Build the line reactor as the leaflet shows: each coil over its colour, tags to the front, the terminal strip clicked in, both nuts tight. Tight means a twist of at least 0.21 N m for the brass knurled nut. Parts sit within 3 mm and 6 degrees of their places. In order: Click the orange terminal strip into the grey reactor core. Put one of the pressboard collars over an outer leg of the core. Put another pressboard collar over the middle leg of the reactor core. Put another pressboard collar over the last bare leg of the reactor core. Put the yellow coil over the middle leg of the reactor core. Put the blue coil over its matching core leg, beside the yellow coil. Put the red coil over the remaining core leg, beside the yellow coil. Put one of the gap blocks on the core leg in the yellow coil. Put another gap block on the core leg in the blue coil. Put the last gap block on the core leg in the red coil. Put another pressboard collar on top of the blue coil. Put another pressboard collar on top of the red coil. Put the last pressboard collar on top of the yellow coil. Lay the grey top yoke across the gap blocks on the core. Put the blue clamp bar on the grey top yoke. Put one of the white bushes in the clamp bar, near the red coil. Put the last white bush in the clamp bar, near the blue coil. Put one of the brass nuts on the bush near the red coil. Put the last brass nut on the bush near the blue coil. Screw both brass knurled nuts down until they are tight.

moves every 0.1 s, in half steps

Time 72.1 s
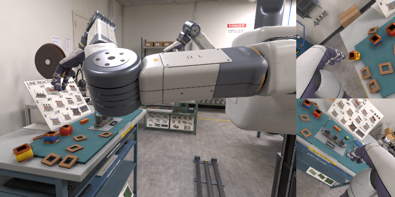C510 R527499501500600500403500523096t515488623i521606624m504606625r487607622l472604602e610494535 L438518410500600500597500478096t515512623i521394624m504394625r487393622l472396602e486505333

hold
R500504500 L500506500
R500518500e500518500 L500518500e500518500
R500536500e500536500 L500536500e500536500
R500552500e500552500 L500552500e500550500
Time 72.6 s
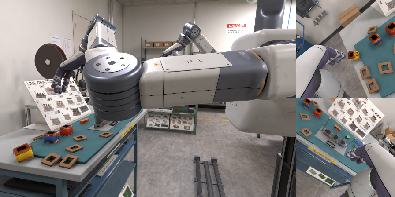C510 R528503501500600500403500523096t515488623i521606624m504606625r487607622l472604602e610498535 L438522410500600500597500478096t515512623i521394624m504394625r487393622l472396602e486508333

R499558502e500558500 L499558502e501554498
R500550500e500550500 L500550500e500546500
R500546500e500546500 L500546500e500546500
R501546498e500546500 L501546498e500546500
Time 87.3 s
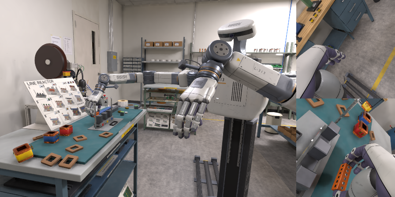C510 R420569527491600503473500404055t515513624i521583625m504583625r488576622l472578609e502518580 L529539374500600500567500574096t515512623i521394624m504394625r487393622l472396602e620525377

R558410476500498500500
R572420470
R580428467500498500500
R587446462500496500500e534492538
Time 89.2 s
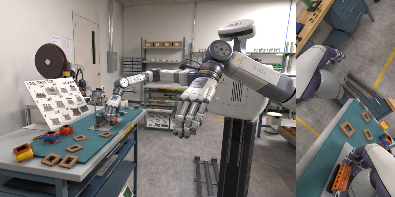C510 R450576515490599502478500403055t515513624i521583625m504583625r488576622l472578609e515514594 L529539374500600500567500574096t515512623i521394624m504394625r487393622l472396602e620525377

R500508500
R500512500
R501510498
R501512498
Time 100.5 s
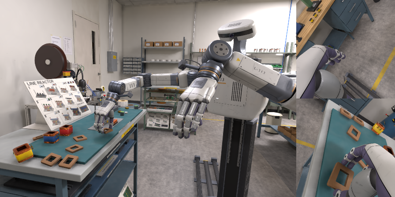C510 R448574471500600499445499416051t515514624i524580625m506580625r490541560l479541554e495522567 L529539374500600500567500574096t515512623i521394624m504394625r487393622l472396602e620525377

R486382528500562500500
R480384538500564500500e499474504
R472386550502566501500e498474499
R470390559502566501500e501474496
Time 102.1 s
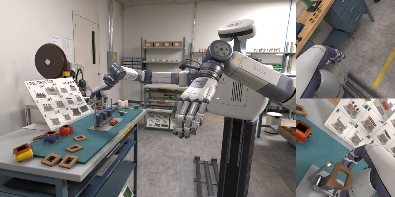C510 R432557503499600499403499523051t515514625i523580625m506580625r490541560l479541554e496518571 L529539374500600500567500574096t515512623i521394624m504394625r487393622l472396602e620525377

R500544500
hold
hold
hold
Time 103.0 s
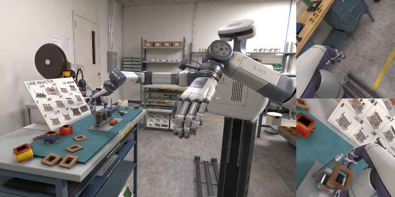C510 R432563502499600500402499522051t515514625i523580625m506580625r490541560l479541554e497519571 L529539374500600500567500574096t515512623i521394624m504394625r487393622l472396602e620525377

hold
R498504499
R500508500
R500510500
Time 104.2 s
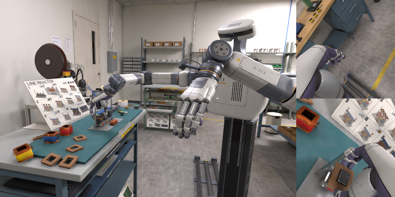C510 R432569502500600501402500521051t514514624i524580626m506580626r490541560l479541554e496519571 L529539374500600500567500574096t515512623i521394624m504394625r487393622l472396602e620525377

R500512500
R500514500
R500514500
R500512500
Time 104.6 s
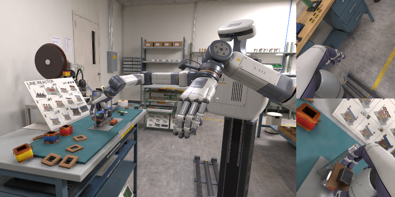C510 R432571502500600500402500521051t514514624i524580626m506580626r490541560l479541554e496519571 L529539374500600500567500574096t515512623i521394624m504394625r487393622l472396602e620525377

R500512500
R500512500t501506500
R500512500
R500512500
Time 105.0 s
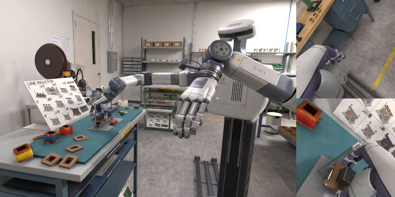C510 R432574502500600500402500521051t515514625i524580626m506580626r490541560l479541554e496520571 L529539374500600500567500574096t515512623i521394624m504394625r487393622l472396602e620525377

R500512500
R500510500
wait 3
Rt501503500i500499500m500499500
Rt500501500i500501500m500500501
Rt500498500i500502500m500502500
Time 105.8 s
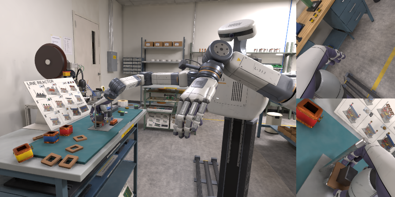C510 R432575502500600500402500521052t515514625i524581626m506581626r490541560l479541554e496520571 L530539374500600500567500574096t515512623i521394624m504394625r487393622l472396602e620525377

Rt500496500i500504500m500504500
Rt500492500i500507500m500507499r500500502l500499501
Ri500505500l500498503
Rt500496500m500502500l500499504
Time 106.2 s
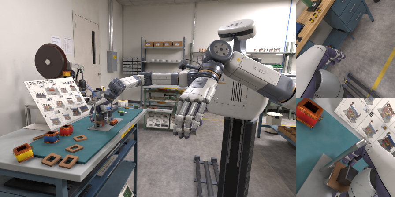C510 R432575502500600500402500521065t515507625i524587626m506587625r490541561l479540556e496520570 L529539374500600500567500574096t515512623i521394624m504394625r487393622l472396602e620525377

Rr500500502
hold
Rr500500502l500500501
R500486500r500500502
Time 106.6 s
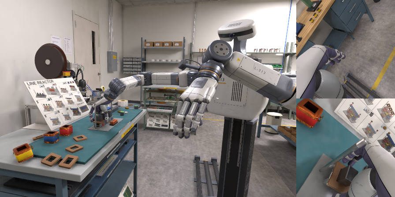C510 R432575502500600500402500521066t515506625i524587626m506587626r490541564l478539559e496520570 L529539374500600500567500574096t515512623i521394624m504394625r487393622l472396602e620525377

R500462500
R500432500r500499501l501500501
R501408498r500499501
R507392495
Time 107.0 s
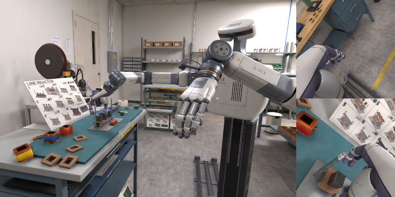C510 R432562502500600500402500521066t515506625i524587626m506587626r491540566l479539560e496518571 L529539374500600500567500574096t515512623i521394624m504394625r487393622l472396602e620525377

R515388492
R528392487500488500500
R543398479501468498500
R556408472501452498500
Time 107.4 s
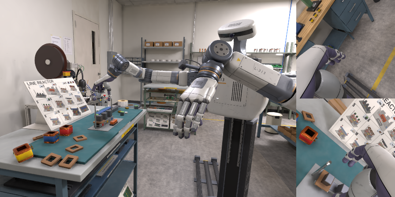C510 R438541499500600501400500508066t515506625i524587626m506587626r491540566l479539560e496516570 L529539374500600500567500574096t515512623i521394624m504394625r487393622l472396602e620525377

R570418466500444500500
R580430461500442500500
R587440459500442500500
R589448456500442500500e506486505
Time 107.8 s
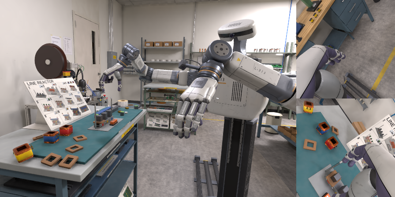C510 R453528492499600501404499471066t515506625i524587626m506587626r491540566l479539560e497514572 L529539374500600500567500574096t515512623i521394624m504394625r487393622l472396602e620525377

R593450454498442499500e502486501
R593456454500442497500e498486496
R595464453500444497500
R581484459498450499500
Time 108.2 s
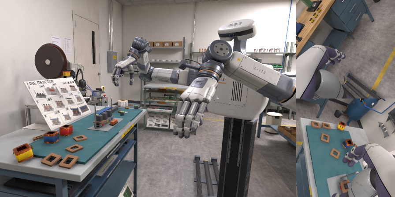C510 R472520483499600500422499437066t515506625i524587626m506587626r491540566l479539560e497511572 L529539374500600500567500574096t515512623i521394624m504394625r487393622l472396602e620525377

R559508469498460499500
R533520484498474499500
R514516493
hold
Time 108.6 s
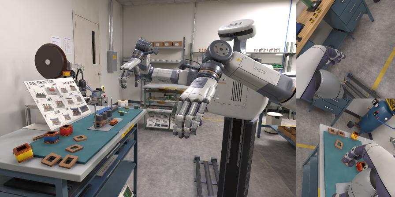C510 R478522480499600500433499426066t515506625i524587626m506587626r491540566l479539560e498512573 L529539374500600500567500574096t515512623i521394624m504394625r487393622l472396602e620525377

hold
hold
B500500499
B501501494
B503501488
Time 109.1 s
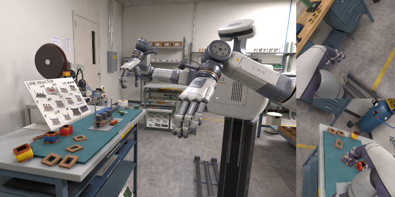C510 R478522482499600500432499427066t515506625i524587626m506587626r491540566l479539560e498512573 L528539374500600500568500573096t515512623i521394624m504394625r487393622l472396602e620525377

B504502480
B505504474
B507505467
B509505461
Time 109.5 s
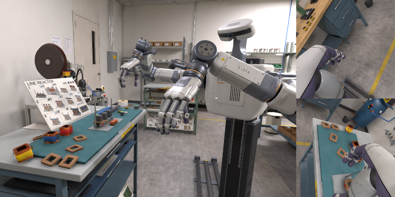C510 R476522491499600500426499433066t515506625i524587626m506587626r491540566l479539560e503512580 L518539380500600500574500567096t515512623i521394624m504394625r487393622l472396602e610525375

B510506455
B511508449
B512510443
B513511438
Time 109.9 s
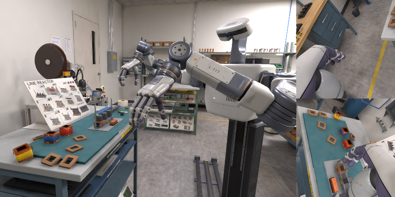C510 R474522508499600500417499445066t515506625i524587626m506587626r491540566l479539560e514512591 L499539392500600500583500556096t515512623i521394624m504394625r487393622l472396602e591525373

B514513434
B515515429
B516517425
B516519421
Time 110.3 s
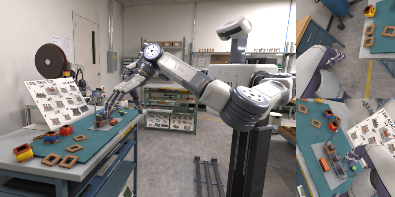C510 R477522529499600500407499463066t515506625i524587626m506587626r491540566l479539560e533512603 L478539411501600500593499537096t515512623i521394624m504394625r487393622l472396602e565525373

B515521418
B515523416
B514525413
B513527412
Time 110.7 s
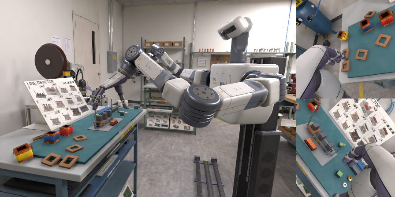C510 R489522551499600500401499487066t515506625i524587626m506587626r491540566l479539560e560512609 L461539436501600500599499514096t515512623i521394624m504394625r487393622l472396602e536525379

B511528411
B510529410
B508529411
B506529410
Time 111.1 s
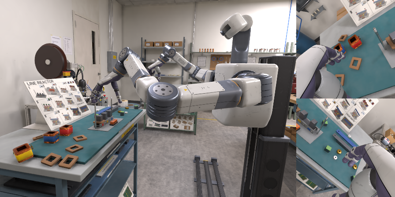C510 R510522570499600500401499512066t515506625i524587626m506587626r491540566l479539560e593512608 L453539466501600500599499488096t515512623i521394624m504394625r487393622l472396602e511525391

B503529412
B502528414
B500527416
B498526418
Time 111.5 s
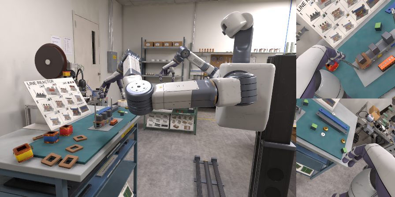C510 R537522581499600501407499536066t515506625i524587626m506587626r491540566l479539560e626512598 L456539494501600500593499464096t515512623i521394624m504394625r487393622l472396602e494525408

B497524421
B497522425
B495520428
B494518434
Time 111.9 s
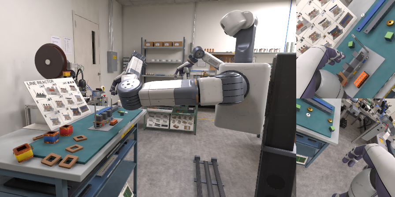C510 R563522585499600501417499555066t515506625i524587626m506587626r491540566l479539560e655512582 L466539517500600500584499445096t515512623i521394624m504394625r487393622l472396602e484525426

B494516438
B495514444
B495512449
B495510455
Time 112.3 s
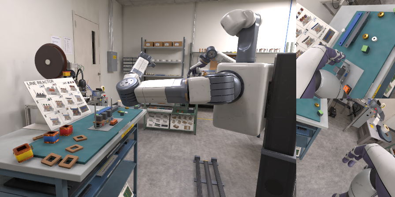C510 R585522585499600501426499568066t515506625i524587626m506587626r491540566l479539560e675512567 L478539533500600500574500433096t515512623i521394624m504394625r487393622l472396602e481525441

B495508461
B496507467
B497505474
B498503481
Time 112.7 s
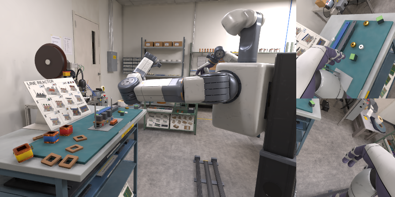C510 R597522584500600501433499574066t515506625i524587626m506587626r491540566l479539560e687512557 L487539542500600500568500426096t515512623i521394624m504394625r487393622l472396602e481525450

B498502488
hold
hold
hold
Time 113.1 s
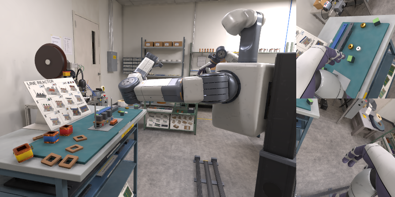C510 R599522583500600501434499575066t515506625i524587626m506587626r491540566l479539560e689512554 L488539543500600500567500425096t515512623i521394624m504394625r487393622l472396602e482525452

hold
hold
hold
hold
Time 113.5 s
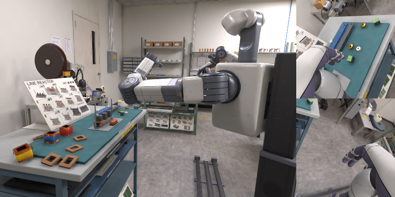C510 R599522583500600501434499575066t515506625i524587626m506587626r491540566l479539560e689512554 L488539543500600500567500425096t515512623i521394624m504394625r487393622l472396602e482525452

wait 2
Lr500501500
Li501500500m501500500r500518501l500505503
Li502500500r501547490l503533506
Li502500500m502500500r502561461l507560489
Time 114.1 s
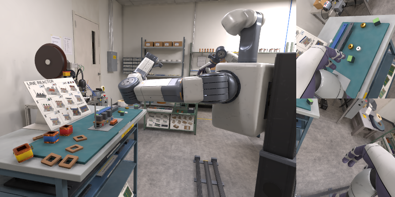C510 R599522583500600501434499575066t515506625i524587626m506587626r491540566l479539560e689512554 L488539543500600500567500425096t515512623i522395624m505394625r488418621l473408608e482525452

Lr502542450l507555459
Lr501515460l502526455
Lr501502482l501504472
Ll500500493
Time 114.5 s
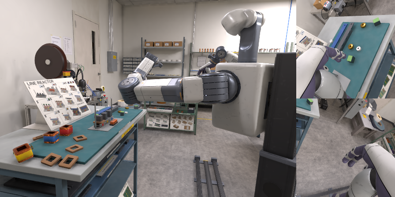C510 R599522583500600501434499575066t515506625i524587626m506587626r491540566l479539560e689512554 L488539543500600500567500425096t515512623i523394624m506394625r490460568l478461563e482525452

L500500497t500496501i500506501m500505500r500500498l501500496
L489498477500504500500t500488501i500515501m500512500
L478496449502510501500t500488501i500514501m500512500
L464502417503518503500t500488500i501505500m500512500
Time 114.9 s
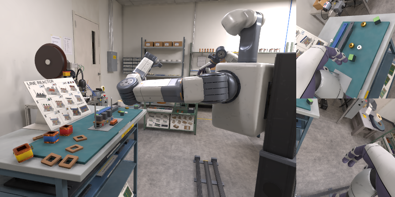C510 R600522584500600501434499575066t515506625i524587626m506587626r491540566l479539560e689512554 L486539539500600500565500424080t515502624i523408626m506405625r490460566l479461560e480526448

L457512398503522503500t500495500i501503500m500505500
L450522390502522501500t500499500i500500499m500501500
L450524387502522501500t500493500i500504500m500503500r500500499
L450526387503522500500t500498500i500501500m500502500r501500500
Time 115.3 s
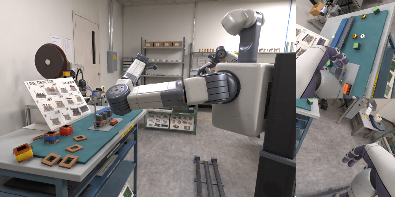C510 R599522583500600501434499575066t515506625i524587626m506587626r491540566l479539560e689512554 L478542519498600502553503415070t515495624i524411625m506410625r490460566l479461559e473532425

L450526387504524501500t500494500i500504500m500504500r500500499e492512352
L450528387504524501500t500502500i499500500m501500500r500500501e502500350
L450528387503524503500i500499500m500499500r499500500
L450528387502522501500m500499500
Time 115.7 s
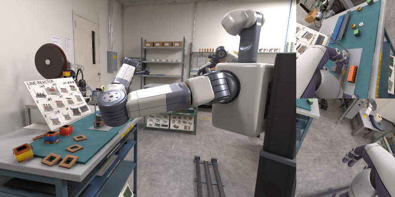C510 R599522583500600501434499575066t515506625i524587626m506587626r491540566l479539560e689512554 L468547497497600505539506408067t515494624i523412625m507412625r490460566l479461559e473533396

L450526387503522500500
L450526387503522500500
L450528387503524500500r501500500
L452528388503524500500
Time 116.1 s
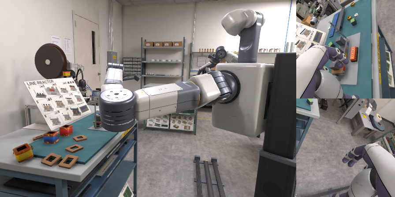C510 R599522583500600501434499575066t515506625i524587626m506587626r491540566l479539560e689512554 L459552475498600507524508403068t515495624i524412625m506412625r490460566l479461559e481526370

L450528387503524500500
L450528387504522501500
L447526387504522501500
L449528388504522501500
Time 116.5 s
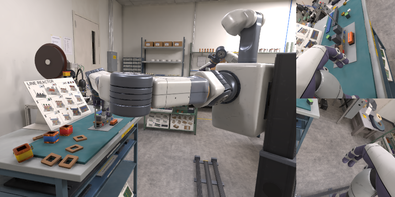C510 R599522583500600501434499575066t515506625i524587626m506587626r491540566l479539560e689512554 L450558454499599510510510401068t515495624i524412625m506412625r491460566l479461559e491512354

L450528387503524500500
L452528388503524500500
L450526387503524500500
L450528387504524498500
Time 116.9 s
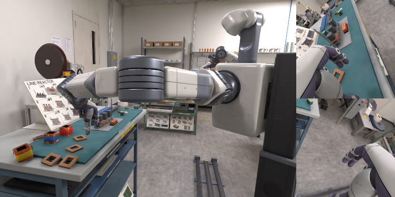C510 R599522584500600501434499575066t515506625i524587626m506587626r491540566l479539560e689512554 L441563432500599513495513401068t515495624i524412625m506412625r491460566l479461559e497506350

L450530387504524498500
L452532391503524500500
L452534394503524500500
L462536413503520500500
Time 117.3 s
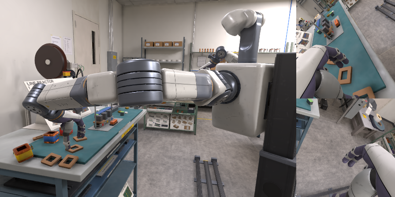C510 R599522583500600501434499575066t515506625i524587626m506587626r491540566l479539560e689512554 L432568411503599516480516403068t515495624i524412625m506412625r491460566l479461559e495509351

L472536435501516498500
L485526466
L493512486497504500500
hold
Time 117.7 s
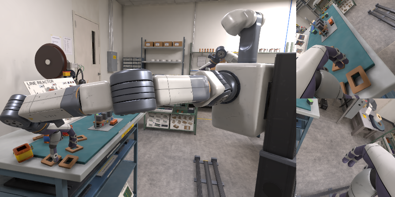C510 R599522583500600501434499575066t515506625i524587626m506587626r491540566l479539560e689512554 L428573402504599517473517405068t515495624i524412625m506412625r491460566l479461559e492513354

hold
hold
hold
L503514508506500500500
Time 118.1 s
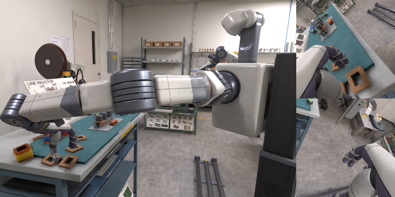C510 R599522583500600501434499575066t515506625i524587626m506587626r491540566l479539560e689512554 L428573403504599516473517405068t515495624i524412625m506412625r491460566l479461559e492513354

L505528515510502498500
L507542517511502496500
L504544511508502497500
L502538507
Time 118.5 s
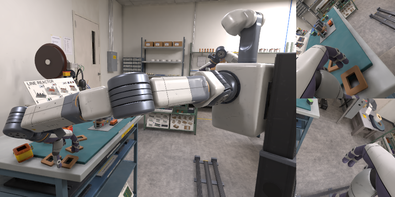C510 R599522584500600501434499575066t515506625i524587626m506587626r491540566l479539560e689512554 L429581405506597522472523407068t515495624i524412625m506412625r491460566l479461559e491516355

L500528503
L500514500
hold
hold
hold
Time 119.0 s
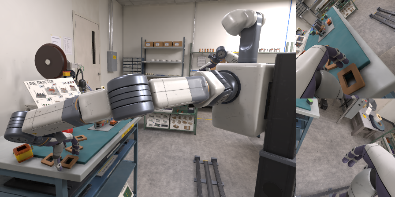C510 R600522584500600501434499575066t515506625i524587626m506587626r491540566l479539560e689512554 L429583406506597522472523407068t515494624i524412625m506412625r491460566l479461559e490517356

Lt500494500i500506500m500506500
Lt500488500i500512500m500512500
Lt500498500i500503500m500504500
Lt500494500i500502500m500502500r499500499l500500499
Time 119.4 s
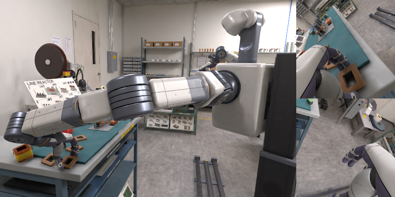C510 R599522583500600501434499575066t515506625i524587626m506587626r491540566l479539560e689512554 L429583405506597522472523407054t515488624i524419625m506419625r491460566l479461559e490517356

Lt500495500i500501500m500501500r500500497l500500498
Lt500494500i500503500r500500497l500500497
Li500503500m500503500r500500497
Lt501495499m500504499r500500497l501499498
Li500503499
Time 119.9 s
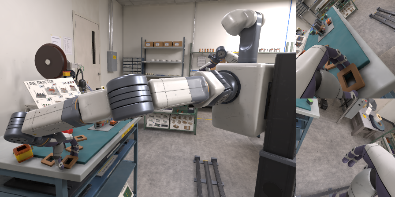C510 R599522583500600501434499575066t515506625i524587626m506587626r491540566l479539560e689512554 L429583405506597522472523407050t515485624i524420626m506420626r490460562l479461556e490517356

Lt500495499r500499498l500499498
Lt500494500i500503500
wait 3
L500500500
hold
hold
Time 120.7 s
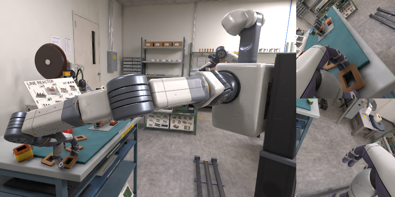C510 R599522583500600501434499575066t515506625i524587626m506587626r491540566l479539560e689512554 L429583406506597522472523407050t515485624i524421625m506421625r490459560l479460554e490517356

hold
L500496500
L500478503500496500500
L502458513499490502500
L510442540496478502500t500495500i499503500m500503500r500499499
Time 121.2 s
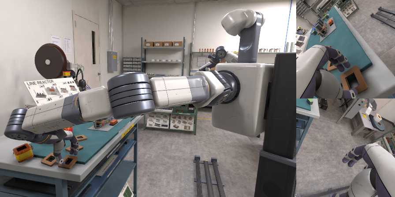C510 R599522583500600501434499575066t515506625i524587626m506587626r491540566l479539560e689512554 L429580406505597522474523406043t515481624i524423625m506423625r490459560l479460554e491515355

L520438571494468500500t500496500i500503500m500503500
L500502497500502500500t500503500i500501500m500500501r500502504l501502503
Lt500504500
Li500499500l500501503
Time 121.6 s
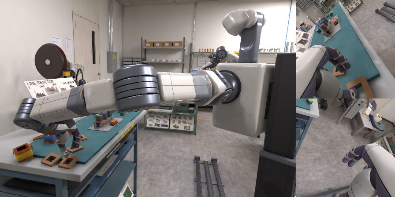C510 R600522584499600501434499575066t515506625i524587626m506587626r491540566l479539560e689512554 L430576408504598521478521405041t515481624i524425625m506424625r491461563l479462556e492513353

Lr500500502
Ll500500501
L504496501t500502500i500498500m500498500r500500502l500500501
L502484501t500513500i500487500m500487500r500499501l500500501
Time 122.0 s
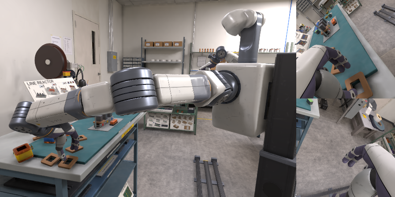C510 R600522584500600501434499575066t515506625i524587626m506587626r491540566l479539560e689512554 L430577408504598521477522405044t515483624i524424625m506424626r491461565l479462558e492513354

L498466499t500512500i500488500m500488500r500499501
L498452499l500499501
L500450500
L502464501
